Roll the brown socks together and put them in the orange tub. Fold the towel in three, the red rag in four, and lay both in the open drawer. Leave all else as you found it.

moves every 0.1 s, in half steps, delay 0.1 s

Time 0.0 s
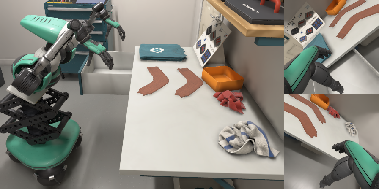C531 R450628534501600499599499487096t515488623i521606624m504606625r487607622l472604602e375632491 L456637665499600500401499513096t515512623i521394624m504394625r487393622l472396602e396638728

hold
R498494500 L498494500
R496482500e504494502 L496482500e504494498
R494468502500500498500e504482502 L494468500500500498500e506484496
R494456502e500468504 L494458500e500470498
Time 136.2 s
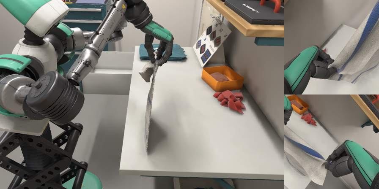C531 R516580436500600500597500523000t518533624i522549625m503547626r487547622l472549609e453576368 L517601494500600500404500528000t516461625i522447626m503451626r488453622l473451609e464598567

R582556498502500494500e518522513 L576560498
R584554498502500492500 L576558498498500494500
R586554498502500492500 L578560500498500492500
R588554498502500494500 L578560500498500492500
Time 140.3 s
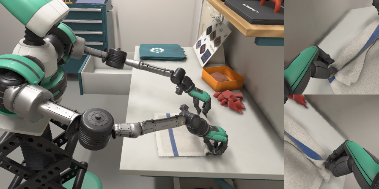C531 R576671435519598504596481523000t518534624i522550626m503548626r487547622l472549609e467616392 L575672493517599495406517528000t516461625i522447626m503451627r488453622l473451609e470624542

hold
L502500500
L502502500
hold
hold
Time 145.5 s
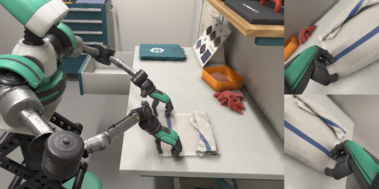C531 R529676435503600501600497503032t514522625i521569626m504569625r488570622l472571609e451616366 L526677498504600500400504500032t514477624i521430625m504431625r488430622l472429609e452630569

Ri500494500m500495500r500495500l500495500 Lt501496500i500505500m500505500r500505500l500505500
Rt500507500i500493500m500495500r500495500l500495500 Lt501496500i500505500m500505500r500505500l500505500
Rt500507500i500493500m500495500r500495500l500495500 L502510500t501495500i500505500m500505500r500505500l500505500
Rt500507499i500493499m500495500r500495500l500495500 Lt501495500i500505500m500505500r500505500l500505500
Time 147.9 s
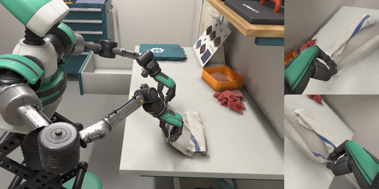C531 R529655435500600500598500521000t516538624i521554626m506551626r488547621l472549609e451607363 L529656496500600500402500521000t516464624i521449626m509449625r487453622l473451609e456621570

Ri498474487
Rm501485492
hold
R500502500 L500502502
Rt505541476
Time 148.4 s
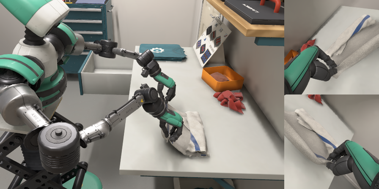C531 R529656435500600500598500520000t516538624i521554626m504550626r488547621l472549609e451607363 L529656496500600499402500521000t516464624i521449626m509449625r487453622l473451609e456621570

hold
hold
Rm501485492
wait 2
R506456498500496500500i498473487e504478500 L506456498502504500500e512476498
R512412498500494500500e506462500 L512410496502506500500
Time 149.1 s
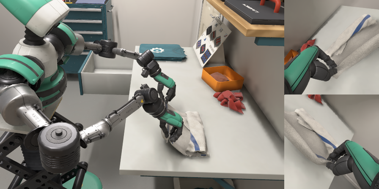C531 R529656435500600500598500521000t516538624i521554626m505550626r488547621l472549609e451607363 L529656496500600500402500521000t516464624i521449626m509449625r487453622l473451609e456622570

R516386496500492500500e508456504 L516384496500508500500
R512390496500492502500t505542476m500485492e510462508 L514390494500510502500
R514388496500492500500e512460512 L516390496500510500500
R514390496500494500500e512462512 L516390496500508500500
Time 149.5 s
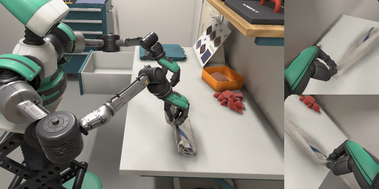C531 R532636434500600500597500525000t517538624i521553626m505550626r488547621l472549609e452599363 L532636495500600500404500526000t516464624i521449626m509449625r487453622l473451609e461613568

R516390498500494500500m501484491e514460518 L516390496500508500500
R514390498500494500500t505542475i497473486e517460522 L516390494500508500500
R514388498500492500500e517456526 L516388496500508500500
R514392496500492500500i497472486e517460528 L514392496500508500500
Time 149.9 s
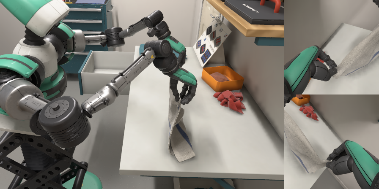C531 R535613433500600500596500530000t517538624i521554626m503549626r488547621l472549609e455591367 L536613494500600500405500532000t516464624i521449626m509449625r487453622l473451609e466603563

R516390496500492500500e515454532 L514388496500510500500
R514392496500494500500 L514390496500510500500
R514388496500494498500 L514388496500508498500
R512390498500494498500 L514392496500508498500
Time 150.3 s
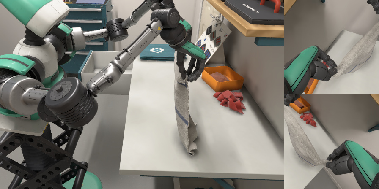C531 R538588432500600500594500535000t517538624i522553627m503548626r488547621l472549609e459581373 L539588493500600500408500539000t516464624i521449626m509449625r487453622l473451609e470591554

R514390498500492500500 L514390496500508500500
R514398498500492500500 L514398496500508500500
R508434498 L508436498
L502476500
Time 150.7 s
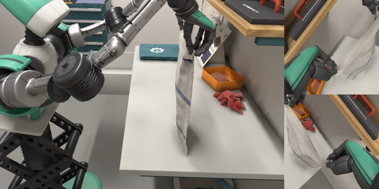C531 R541569432500600501592500540000t517538624i522553627m503548626r488547621l472549609e461570385 L542568492500600500410500544000t516464624i521449626m509449625r487453622l473451609e471575543

hold
hold
hold
hold
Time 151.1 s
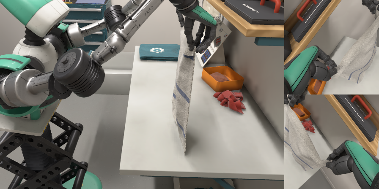C531 R541566431500600500592500540000t517538624i522553627m503548626r488547621l472549609e462569387 L543566492500600500410500544000t516464624i521449626m509449625r487453622l473451609e471573541

hold
hold
hold
hold
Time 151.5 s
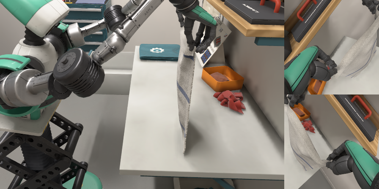C531 R541566431500600500592500540000t517538624i522553627m503548626r488547621l472549609e462569387 L542566492500600500410500544000t516464624i521449626m509449625r487453622l473451609e471573541

hold
hold
hold
hold
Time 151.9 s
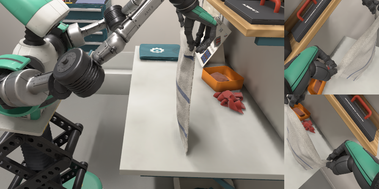C531 R541566431500600500592500540000t517538624i522553627m503548626r488547621l472549609e462569387 L543566492500600500410500544000t516464624i521449626m509449625r487453622l473451609e471573541

hold
hold
hold
hold
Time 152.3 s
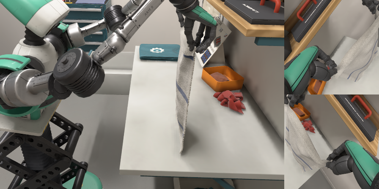C531 R541566431500600500592500540000t517538624i522553627m503548626r488547621l472549609e462569387 L543566492500600500410500544000t516464624i521449626m509449625r487453622l473451609e471573541

hold
L500498500500502500500
hold
hold
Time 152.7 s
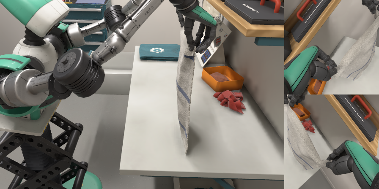C531 R541566431500600500592500540000t517538624i522553627m503548626r488547621l472549609e462569387 L543566492500600500411500545000t516464624i521449626m509449625r487453622l473451609e471573541

hold
hold
hold
hold
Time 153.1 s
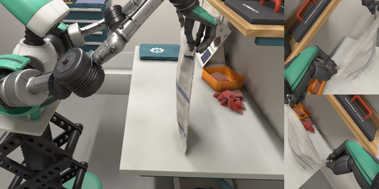C531 R541566431500600500592500540000t517538624i522553627m503548626r488547621l472549609e462569387 L543565492500600500411500545000t516464624i521449626m509449625r487453622l473451609e471573541

hold
hold
hold
hold
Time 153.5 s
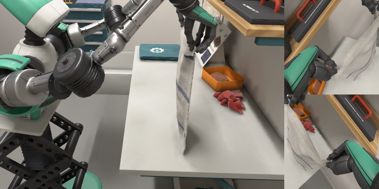C531 R541566431500600500592500540000t517538624i522553627m503548626r488547621l472549609e462569387 L543566492500600500411500545000t516464624i521449626m509449625r487453622l473451609e471573541

hold
hold
hold
R462516501e485514458 L462516501
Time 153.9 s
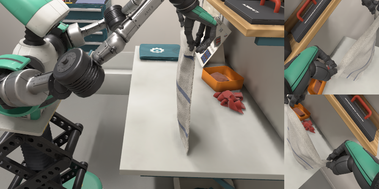C531 R541566431500600500592500540000t517538624i522553627m503548626r488547621l472549609e462569387 L543566492500600500411500545000t516464624i521449626m509449625r487453622l473451609e471573541

R422534500e470526423 L424534502
R404550499 L404550503e490558578
R406556501 L406556503e484556572
R412564502500500502500 L414564502e482550563
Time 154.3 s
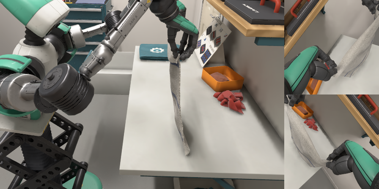C531 R527573432501600500592499540000t517538624i522553627m503548626r488547621l472549609e456573375 L528573493501600500411501545000t516464624i521449626m509449625r487453622l473451609e470581551

R416572502 L420574502
R420572502 L422572502
R420576502 L420576502
R420576502 L422576502
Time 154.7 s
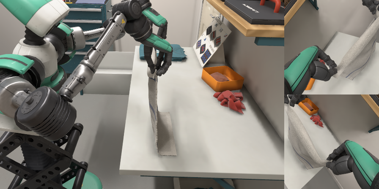C531 R510588432501600500592499540000t517538624i522553627m503548626r488547621l472549609e448581362 L512588493501600500411501545000t516464624i521449626m509449625r487453622l473451609e466592564

R422574502 L422576502
R424576500 L424576502
R424576500 L424576502
R422576502 L424578500
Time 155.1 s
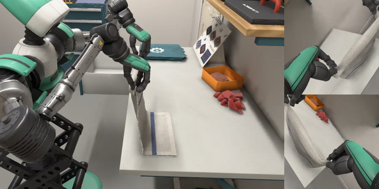C531 R496602432501600500592499540000t517538624i522553627m503548626r488547621l472549609e438588353 L498601494501600500410501545000t516464624i521449626m509449625r487453622l473451609e459601573

R428570502498500502500 L428572500
R454544501 L454544501
R482516501 L484516500
hold
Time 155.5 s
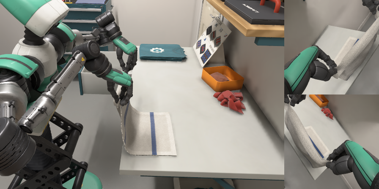C531 R483615433501600500592500540000t517538624i522553627m503548626r488547621l472549609e428592347 L484615494501600500411501545000t516464624i521449626m509449625r487453622l473451609e452607580

hold
hold
hold
hold
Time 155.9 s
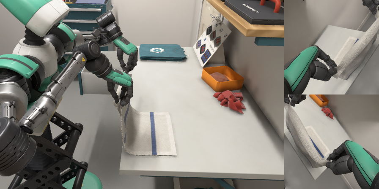C531 R483615433500600500592500540000t517538624i522553627m503548626r488547621l472549609e428593347 L484616494500600500411500545000t516464624i521449626m509449625r487453622l473451609e452607579

R500498500 L500496500
hold
L500498500
R500498500
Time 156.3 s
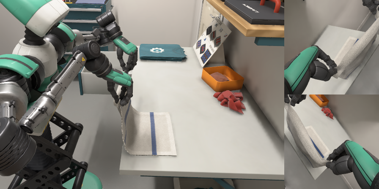C531 R483615433500600500592500540000t517538624i522553627m503548626r488547621l472549609e428592347 L484615494500600500411500545000t516464624i521449626m509449625r487453622l473451609e452607579

hold
hold
hold
hold
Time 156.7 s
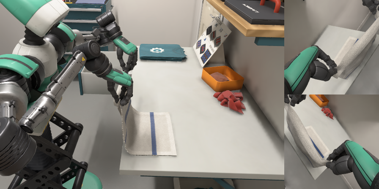C531 R483615433500600500592500540000t517538624i522553627m503548626r488547621l472549609e428592347 L484615494500600500411500545000t516464624i521449626m509449625r487453622l473451609e452607579

hold
hold
hold
hold
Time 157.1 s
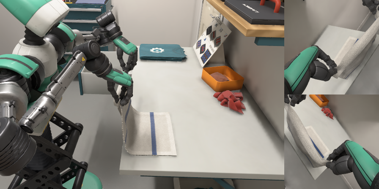C531 R483615433500600500592500540000t517538624i522553627m503548626r488547621l472549609e428592347 L484615494500600500411500545000t516464624i521449626m509449625r487453622l473451609e452607579

hold
hold
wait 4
R538484513500498500500 L534484513500498500500e498490506
R579472526e569490534 L571472526500496500500
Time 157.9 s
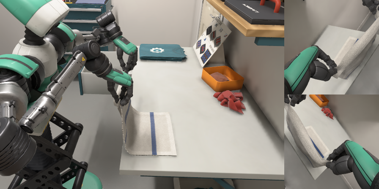C531 R483615433500600500592500540000t517538624i522553627m503548626r488547621l472549609e428592347 L485615494500600500411500545000t516464624i521449626m509449625r487453622l473451609e452607579

R603476529500496500500e575490542 L595476531500496500500
R605492523e561494538 L599494523
R602514513502498500500 L598514513
R598534505 L594534505500498498500
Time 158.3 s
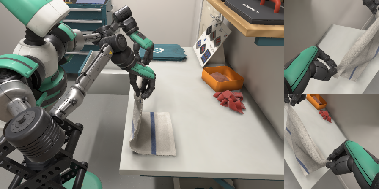C531 R504611438499600500591501542000t517538624i522553627m503548626r488547621l472549609e442591355 L504611499500600500410500543000t516464624i521449626m509449625r487453622l473451609e454605578

R592554501 L590554501
R586566500 L584568502
R576580500 L576580500
R570588500 L570588500
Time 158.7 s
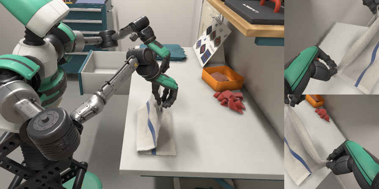C531 R522623438499600500591501542000t517538624i522553627m503548626r488547621l472549609e450595361 L522623500500600500409500542000t516464624i521449626m509449625r487453622l473451609e457610574

R564592500e519530519 L564592498
R562594498e519530521 L560596500
R560596498e519534525 L558596498
R554594500e519536527 L554592500
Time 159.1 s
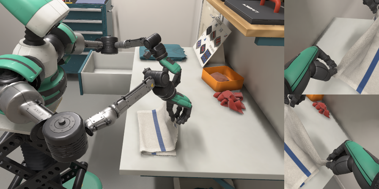C531 R536641438499600500591501542000t517538624i522553627m503548626r488547621l472549609e455601366 L536642500500600500409500542000t516464624i521449626m509449625r487453622l473451609e458617570

R534560499 L534560499
R512526500
L498500498
hold
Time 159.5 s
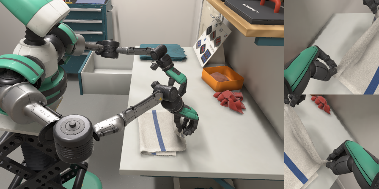C531 R542652438499600500591501542000t517538624i522553627m503548626r488547621l472549609e457606370 L542652500500600500409500542000t516464624i521449626m509449625r487453622l473451609e459621567

hold
hold
R502502498
L500500498
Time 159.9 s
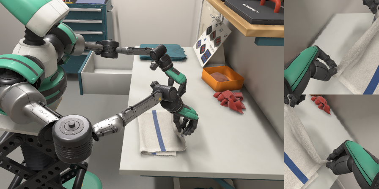C531 R542652439500600500591500542000t517538624i522553627m503548626r488547621l472549609e457606370 L542652500500600500409501542000t516464624i521449626m509449625r487453622l473451609e459621567

R500500500
L500500500
hold
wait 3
R470496505500492500500 L458496505500494500500
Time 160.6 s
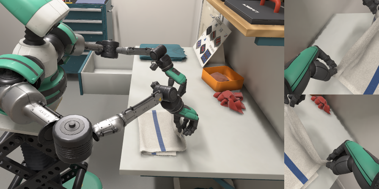C531 R542652438500600500591500542000t517538624i522553627m503548626r488547621l472549609e457606370 L542652499500600500409501542000t516464624i521449626m509449625r487453622l473451609e459621567

R440496510500486500500 L418496508500486500500
R420506506500488500500t504542475 L398508507e453500553
R416522502 L400522501
R418542496 L412542496
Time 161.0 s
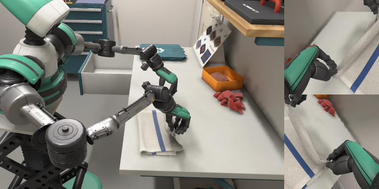C531 R532652440500600500588500548000t517539624i522553627m503548626r488547621l472549609e453607365 L529652501501600500407501536000t516464624i521449626m509449625r487453622l473451609e453621574

R426552496e459510467 L424554494
R438558496e467510475 L438558494
R450556497 L450556495
R462556497 L460556497
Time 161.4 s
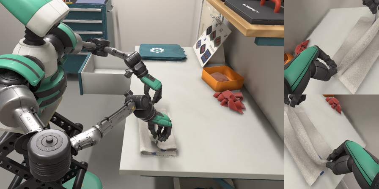C531 R518661439500600500587500549000t517539624i522553627m503548626r488547621l472549609e445609358 L514661500501600500407501536000t516464624i521449626m509449625r487453622l473451609e444623581

R472548499 L472548499
R484532498 L484532500
hold
hold
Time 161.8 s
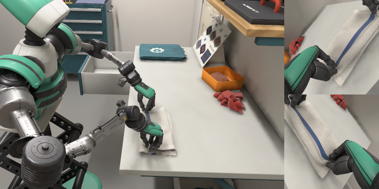C531 R511672439500600500587500549000t517539624i522553627m503548626r488547621l472549609e442613356 L506672500500600500407500536000t516464624i521449626m509449625r487453622l473451609e440626582

hold
hold
R500494500494506512500 L500496500504494514500
R502490498489510524500 L502490500507488526500
R502488498487512530500 L504486500509486532500
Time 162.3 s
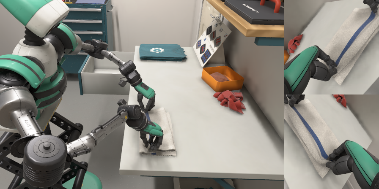C531 R510671439495600498588506546000t517539624i522553627m503548626r488547621l472549609e443612357 L506671500494600501406494534000t516464624i521449626m509449625r487453622l473451609e441626582

R502490498487512530500 L502488502509488532500
R500488500487514530500 L500488502509488532500
R500486500485514530500 L500488502509486532500
R500488498485512530500 L500488502509486532500
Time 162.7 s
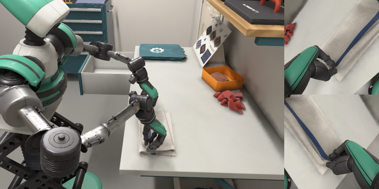C531 R510669438472596491589529536000t517538624i522553626m503548626r488547621l472549609e450611363 L506669500472596506407471524000t516464624i521449626m509449625r487453622l473451609e449626575

R502490498487510528500e533486535 L502490502509488530500
R502494498493508518500 L500494502507492520500
hold
hold
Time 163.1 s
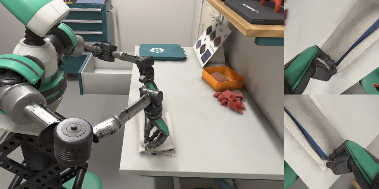C531 R510667438457589486585546527000t517538624i522553626m503548626r488547621l472549609e457609370 L505667500455589508412454515000t516464624i521449626m509449625r487453622l473451609e455626569

R498498500 L500498500
hold
hold
R502506500502500490500 L500506500500500490500
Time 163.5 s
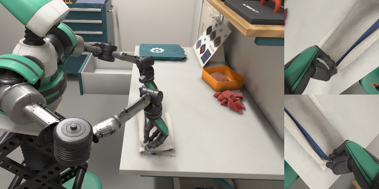C531 R510667438457589486585545527000t517538624i522553626m503548626r488547621l472549609e457609370 L505667500455589508412455515000t516464624i521449626m509449625r487453622l473451609e455626569

R502514500505500480500 L502514500497500478500
R500518500509500474500 L502518502495502472500
R500516500509500474500 L500518500495502472500
R502516500509500474500 L502518500495500472500e473500527
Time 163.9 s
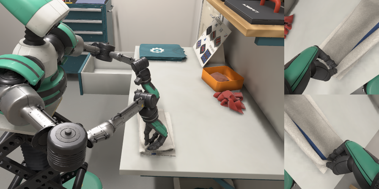C531 R510670438467594489589534529000t517539624i522553626m503548626r488547621l472549609e454610366 L506670500467594506407466516000t516464624i521449626m509449625r487453622l473451609e452627572

R504518500507500476500 L502516500495500474500
R502512500506500484500 L502510502496500484500
hold
hold
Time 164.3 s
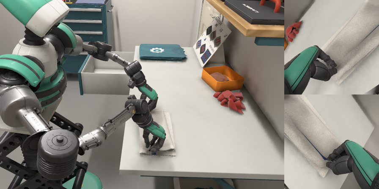C531 R512673438483598495594518531000t517539624i522554627m503548626r488547621l472549609e449612362 L507673500483599503403483517000t516464624i521449626m509449625r487453622l473451609e447627576

hold
R500506500t503537479i497476488m502490493r500503501l500502500 L500506500t504461479i497522489m496511494r500498500l499498500
R500510500t500517492i499496497m501504498r499512502l498509501 L498510500t501481492i499502499m496499498r499489501l497491501
R498512498t498491500i499512499m500522502r499524502l499519501 L498510500t500506499i500486500m498484500r499479500l498480501
R498510496t497480501i499518499m500522500r500523500l500523500 L500508504t500516500i499480500m501480500r499477500l500478500
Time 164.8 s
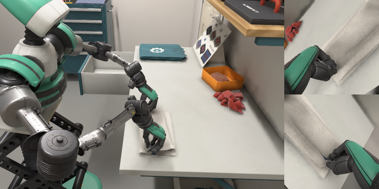C531 R512674438483598495594518531000t518540624i522555627m504550626r487550622l472552609e449612362 L507674500483598503403483517000t515463624i521448626m503448625r487450622l472448609e447627576

R500506490t497476501i499518498m500520499r501516499 L500506510t500521501i499479499m501480500r501484499l501485499
R502500486i500516499m500517499l502508499 L500500514t499520501i499481498m500485500r501491499l501492499
R504482484t500495500i499512499m500514499l501504499 L500480514t500506500i500486497m500490500l501495500
R504460486500502498500i499508500m500510500 L500456514t500499500i500490498m499494500l501497500
